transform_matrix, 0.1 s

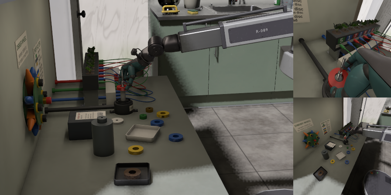R 789 -180 920, 37 22 -90, 47 -88 -3, 25, tips 16 14 122, 16 76 123, 7 32 70, -8 28 65, -17 31 56. Camera 906 1580 1486, -12 -94 -33, -99 13 -2
matrix: 0.801 0.467 0.374 0.789 0.411 -0.884 0.223 -0.180 0.435 -0.026 -0.900 0.920; gripper: 0.025; thumb: 0.016 0.014 0.122; index: 0.016 0.076 0.123; middle: 0.007 0.032 0.070; ring: -0.008 0.028 0.065; little: -0.017 0.031 0.056

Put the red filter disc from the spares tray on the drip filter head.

matrix: 0.802 0.466 0.374 0.790 0.410 -0.884 0.224 -0.180 0.435 -0.026 -0.900 0.907; gripper: 0.010; thumb: 0.017 0.032 0.119; index: 0.017 0.055 0.120; ring: -0.008 0.028 0.064; little: -0.017 0.031 0.057
